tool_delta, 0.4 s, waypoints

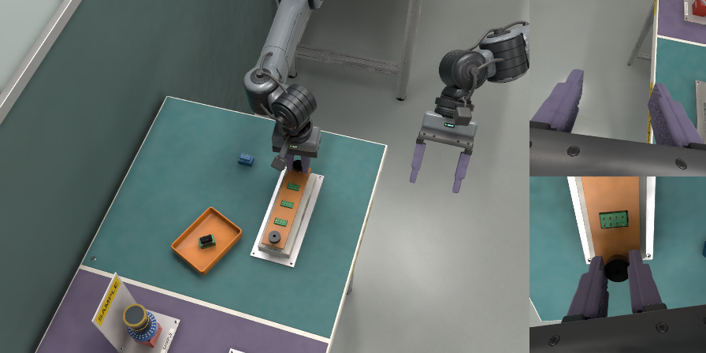R -21 1219 786, 0 100 0, -97 0 22, 24. L 236 1065 638, -24 66 -71, -95 0 32, 68. Base. Camera 1302, -7 85 53, 100 8 0

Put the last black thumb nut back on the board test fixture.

R500499503500500501489 L500500500 B500500500
